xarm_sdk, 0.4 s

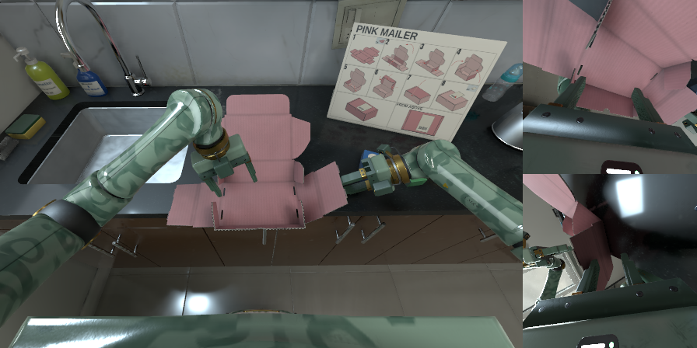R 429 -204 920, -2 84 -54, 1 -54 -84, 40. L 416 63 959, -8 -25 -96, 33 -92 21, 83. Base. Head 0 54. Camera 126 0 1405, 58 0 -81, 0 -100 0
right.set_servo_cartesian([428.9, -203.8, 920.2, -122.6, 0.2, 0.9])
right.set_gripper_position(306)
left.set_servo_cartesian([415.7, 62.9, 958.6, 167.6, 9.1, 17.6])
left.set_gripper_position(643)
base.move(0.0, 0.0, 0.0)
head.move(0.0, 54.3)

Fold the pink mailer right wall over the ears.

right.set_servo_cartesian([428.0, -204.0, 919.8, -122.6, 0.1, 0.8])
left.set_servo_cartesian([416.2, 78.8, 969.8, 158.0, 34.6, 34.7])
left.set_gripper_position(735)
head.move(-0.1, 54.3)
